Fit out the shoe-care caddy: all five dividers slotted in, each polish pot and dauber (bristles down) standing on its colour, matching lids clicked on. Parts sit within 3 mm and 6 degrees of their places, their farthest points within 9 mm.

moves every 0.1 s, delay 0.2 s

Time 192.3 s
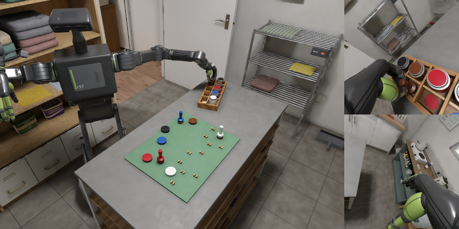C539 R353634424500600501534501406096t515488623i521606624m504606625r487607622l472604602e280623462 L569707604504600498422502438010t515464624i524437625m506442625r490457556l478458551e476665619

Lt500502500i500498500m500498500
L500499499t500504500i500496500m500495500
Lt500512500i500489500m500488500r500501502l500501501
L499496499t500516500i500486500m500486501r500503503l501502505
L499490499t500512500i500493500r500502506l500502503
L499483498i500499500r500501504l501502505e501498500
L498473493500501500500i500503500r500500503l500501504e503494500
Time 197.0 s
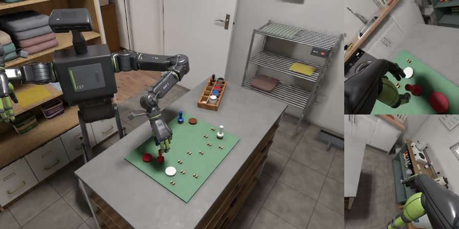C539 R353634423500600501534501406096t515488623i521606624m504606625r487607622l472604602e279623462 L487700438500600500444500583039t514480624i524427625m506426625r490460566l479461559e512638525

hold
L500499502
L501499503
hold
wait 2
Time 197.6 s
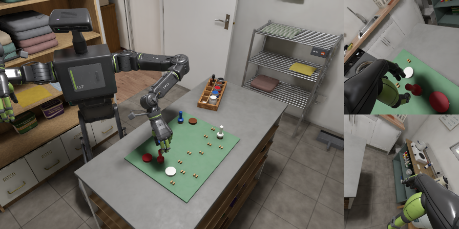C539 R353634423500600501534501406096t515488623i521606624m504606625r487607622l472604602e279623462 L487700439500600500444500583039t514480624i524427625m506426625r490460566l479461559e512638526

L498508501500501500500t501495500i500505500m501505500e500500499
L497516501e499504496
L498516501t500495500i500505500m500505500e499505496
L500512501t500496500i500505500m500505500
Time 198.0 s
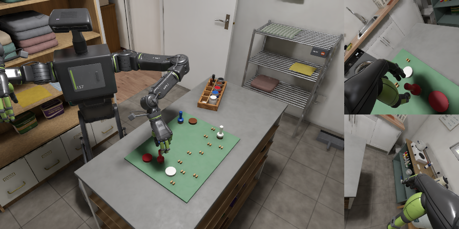C539 R353634423500600501534501406096t515488623i521606624m504606625r487607622l472604602e279623462 L487703439500600500444500583035t515478624i524429625m506428625r490460566l479461559e512638525

L500506502t500496500i500505500m500505500
L500502502t500496500i500505500m500505500
Lt500496500i500505500m500505500
Lt500495500i500505500m500505500
